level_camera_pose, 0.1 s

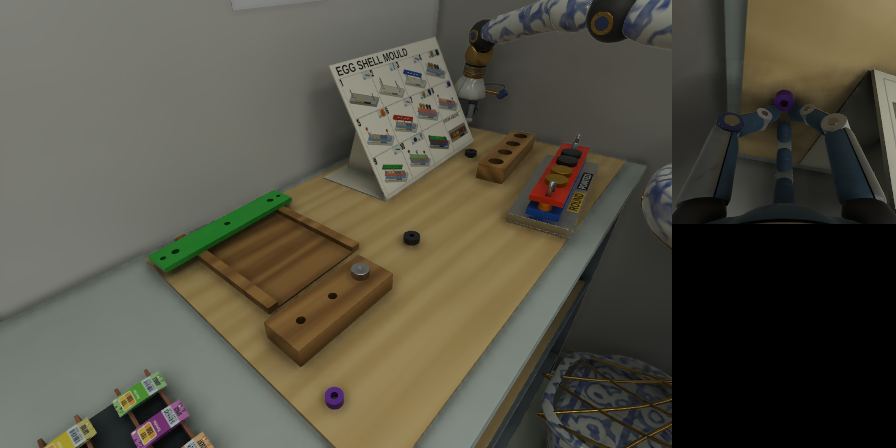R 356 400 1113, -9 99 9, -84 -3 -55, 11, tips 0 -14 146, 12 7 147, -11 7 146. Base. Camera 425, -3 55 83, 100 5 0
R589600528491599509416497445011t500500500i500500500m500500500 B500500500

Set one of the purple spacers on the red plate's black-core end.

R591600527495600508416500445012
